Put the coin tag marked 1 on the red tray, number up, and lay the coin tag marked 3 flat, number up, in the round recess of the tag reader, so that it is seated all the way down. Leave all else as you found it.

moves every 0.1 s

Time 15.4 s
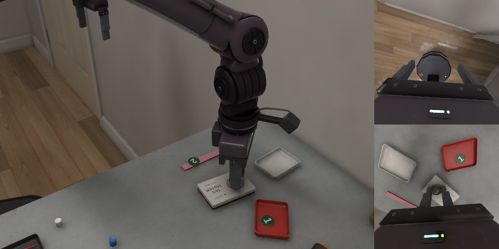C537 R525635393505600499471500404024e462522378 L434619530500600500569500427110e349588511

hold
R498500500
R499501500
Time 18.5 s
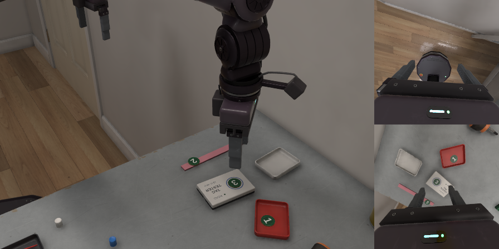C537 R525618393505600498471500404060e458517372 L434619530500600500569500427110e349588511

hold
hold
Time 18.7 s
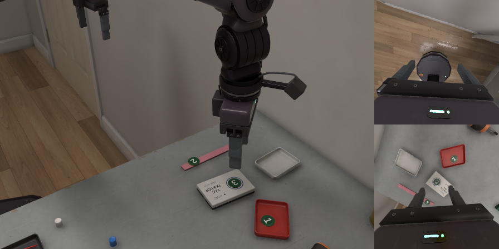C537 R525618393505600498471500404060e458517373 L434619530500600500569500427110e349588511

hold
hold
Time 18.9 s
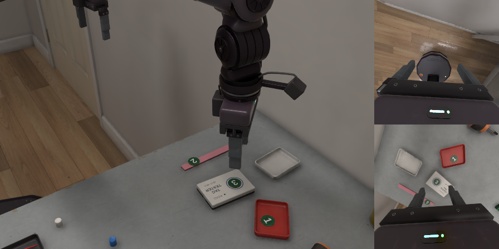C537 R525618393505600498471500404060e458517373 L434619530500600500569500427110e349588511

hold
hold
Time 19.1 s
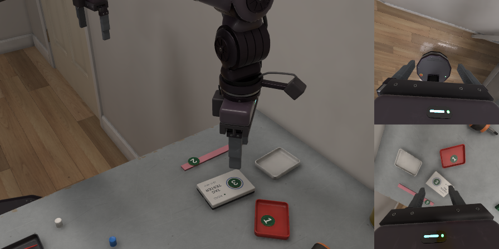C537 R525618393505600498471500404060e458517373 L434619530500600500569500427110e349588511

hold
hold
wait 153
done
